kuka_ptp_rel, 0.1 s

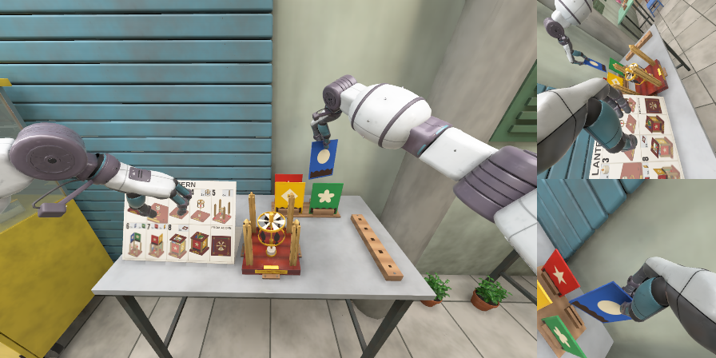R joints 121 31 -70 65 55 -74 7, 1014 -248 342, 12 -33 -94, 95 32 1, 0, tips 21 47 153, 34 65 155, 9 68 154. L joints 105 77 -62 125 88 -59 -27, 641 287 271, 37 14 -92, -36 93 0, 50, tips 21 -23 153, 34 -93 155, 9 -94 155. Torso joints 390. Base. Head 0 29. Camera 242 -1 587, 88 0 -48, 0 -100 0

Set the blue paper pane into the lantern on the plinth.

R: PTP_REL {A1 0.59, A2 -0.33, A3 0.79, A4 0.93, A5 2.04, A6 -0.35, A7 -2.91}
L: PTP_REL {A1 0.02, A2 -0.04, A3 0.00, A4 0.01, A5 -0.03, A6 -0.03, A7 0.05}
L: GRIP(50.6)
